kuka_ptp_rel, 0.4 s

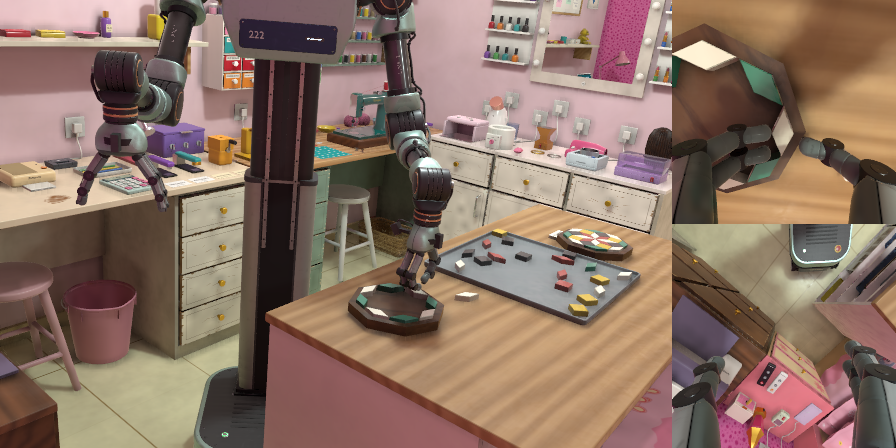R joints 29 7 85 7 -114 -91, 553 -283 241, 0 0 -100, 0 100 0, 126, tips 0 -75 146, 12 74 147, -12 74 147. L joints 2 12 84 12 -86 -44, 427 321 42, 0 0 -100, -73 68 0, 26, tips 0 23 130, 12 -20 131, -12 -20 131. Torso joints 931. Base. Camera 1719 21 629, -94 8 -33, 5 100 8

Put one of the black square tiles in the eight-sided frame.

R: PTP_REL {A1 0.03, A2 -0.02, A3 -0.05, A4 -0.03, A5 0.01, A6 -0.01}
L: PTP_REL {A1 -9.53, A2 12.92, A3 8.68, A4 12.73, A5 1.30, A6 2.68}
L: GRIP(40.5)
L: SET_thumb({thumb_x 0.0, thumb_y 0.2, thumb_z -1.0})
L: SET_index({index_x 0.0, index_y -2.0, index_z -0.9})
L: SET_middle({middle_x 0.0, middle_y -1.4, middle_z 0.1})
